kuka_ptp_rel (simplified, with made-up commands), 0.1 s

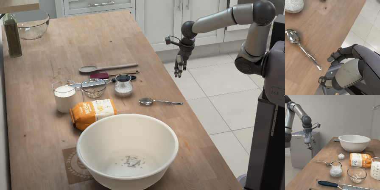R joints 161 -17 -72 130 26 -55 66, 244 -400 1039, 54 18 -82, -68 -48 -55, 35, tips 12 15 104, 20 63 105, 5 63 105, -9 34 55. Torso joints 716. Camera 1770 297 2038, -73 -41 -55, -49 87 -1

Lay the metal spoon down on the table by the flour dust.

END
